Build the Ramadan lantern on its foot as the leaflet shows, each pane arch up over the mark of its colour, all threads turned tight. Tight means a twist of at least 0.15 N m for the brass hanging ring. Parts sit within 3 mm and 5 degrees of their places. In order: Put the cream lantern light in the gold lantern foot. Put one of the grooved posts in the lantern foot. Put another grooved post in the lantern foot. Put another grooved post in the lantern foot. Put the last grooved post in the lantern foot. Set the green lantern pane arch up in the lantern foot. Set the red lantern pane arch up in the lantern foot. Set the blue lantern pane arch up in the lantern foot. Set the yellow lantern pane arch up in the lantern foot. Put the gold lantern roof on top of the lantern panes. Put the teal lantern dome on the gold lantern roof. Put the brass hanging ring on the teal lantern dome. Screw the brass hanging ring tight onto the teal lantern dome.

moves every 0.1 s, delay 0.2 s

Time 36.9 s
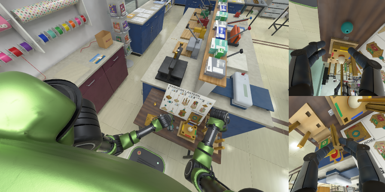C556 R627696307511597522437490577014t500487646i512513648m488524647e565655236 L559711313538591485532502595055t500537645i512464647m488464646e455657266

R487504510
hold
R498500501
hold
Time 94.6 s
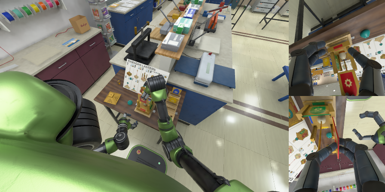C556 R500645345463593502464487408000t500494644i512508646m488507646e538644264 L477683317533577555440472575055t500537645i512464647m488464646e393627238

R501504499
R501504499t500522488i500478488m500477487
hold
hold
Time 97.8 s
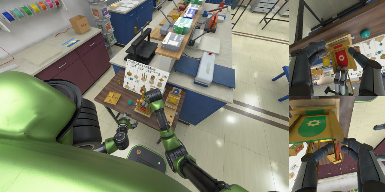C556 R500672345463593501464486408017t500483645i512516646m488517647e542650253 L477683317533577555440472575055t500537645i512464647m488464646e393627239

R505474501
R512464505
R525464513500501500500
R540472522
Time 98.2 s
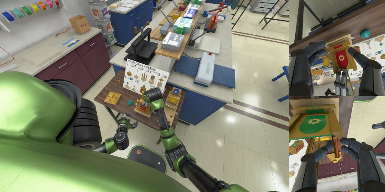C556 R500669345463593501464486408017t500483645i512517646m488517647e542650254 L477683317533577555440472575055t500537645i512464647m488464646e393627238

R551484529
R558494532501501500500
R560501533
R561504533
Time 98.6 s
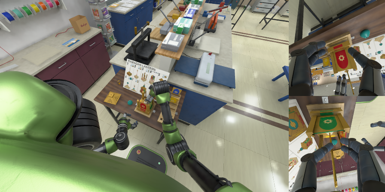C556 R510659351463593501463486408017t500483645i512517646m488517647e544647261 L477683317533577555440472575055t500537645i512464647m488464646e393627239

R561507533501501499500
R560509533
R560512533
R560513532
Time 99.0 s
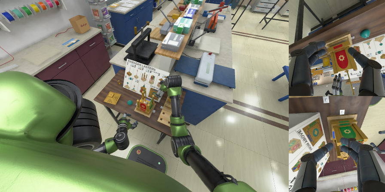C556 R532661363463593502462487408017t500483645i512517646m488517647e552643269 L477683317533577555440472575055t500537645i512464647m488464646e393627238

R559515531501501499500
R559515531502501499500
R558517532
R558519532
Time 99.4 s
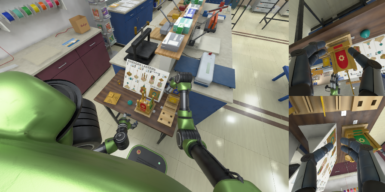C556 R548665373463593502462487408017t500482645i512517646m488517647e558639274 L477683317533577555440472575055t500537645i512464647m488464646e393627238

R556520531
R553520528501501499500
R545519524
R534516517502501499500
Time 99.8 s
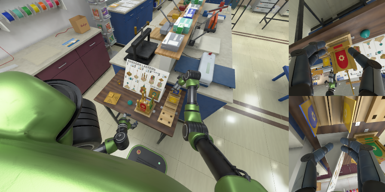C556 R567671384463593503461488409017t500482645i512517646m488517647e566632282 L477683317533577555440472575055t500537645i512464647m488464646e392627238

R522511510
hold
R504502501
hold
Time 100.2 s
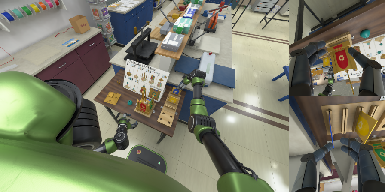C556 R580677391464593505461489409017t500482645i512517646m488517647e572625288 L477683317533577555440472575055t500537645i512464647m488464646e392627238

hold
hold
R502504499
R504510499500500499500
R505517499
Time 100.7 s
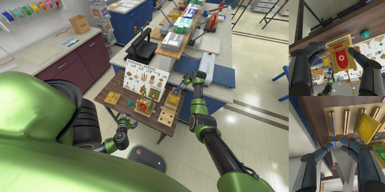C556 R580677391464593505460490409017t500482645i512517646m488517647e572624288 L477683317533577555440472575055t500537645i512464647m488464646e392627238

R504521499
R503520499
R502516499
R501509499
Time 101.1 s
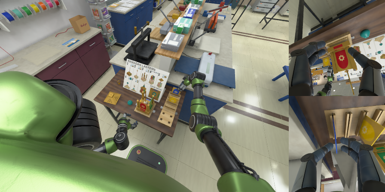C556 R582682391465594505460490409017t500482645i512517646m488517647e573624288 L477683317533577555440472575055t500537645i512464647m488464646e392627238

hold
hold
hold
Rt500503500i500496500m500496500
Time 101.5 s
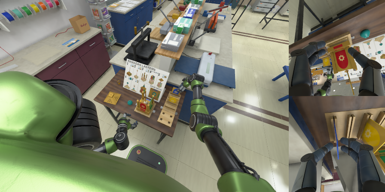C556 R582686391465594505460490409017t500482645i512517646m488517647e573623289 L477683317533577555440472575055t500537645i512464647m488464646e392627238

Rt500504500m500495500
Ri500496500m500495500
Rt500504500i500495500m500495500
Rt500504500m500495500
Rt500504500i500495500m500495500
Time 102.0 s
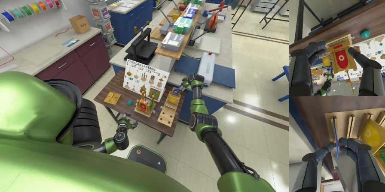C556 R582686391465594505460490409009t500486645i512513646m488512647e573623289 L477683317533577555440472575055t500537645i512464647m488464646e392627238

Rt500504500i500495500m500494500
Rt500504500i500495500
Rt500504498i500497498m500496498
Rt500514493i500490495m500489494
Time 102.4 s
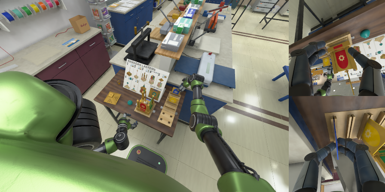C556 R582686391465594505460490409001t500490645i512508647m488507647e573623289 L477683317533577555440472575055t500537645i512464647m488464646e392627238

Rt500522487i500483491m500482490
Rt500524485i500481490m500480489
R500497499i500481490m500480489
R500489499
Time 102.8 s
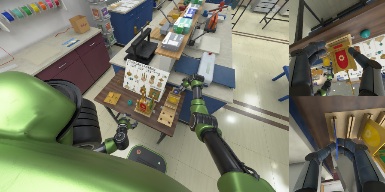C556 R582686391465594505460490409000t500492644i512507646m488506646e573623289 L477683317533577555440472575055t500537645i512464647m488464646e392627238

R500477499t500522487
R500464499
R500453498
R497442497
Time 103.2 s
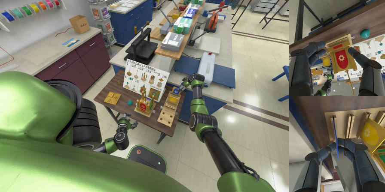C556 R582684391465594505460490409000t500492644i512506646m488506646e573624288 L477683317533577555440472575055t500537645i512464647m488464646e392627238

R494434496
R486430494
R479430491
R469435487
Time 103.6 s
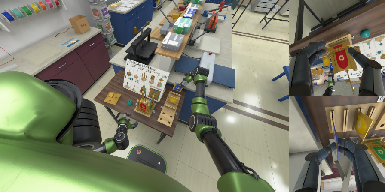C556 R581664391465594505460491409000t500493644i512507646m488506646e572624289 L477683317533577555440472575055t500537645i512464647m488464646e392627238

R459441483
R449451479
R442462476
R436474474
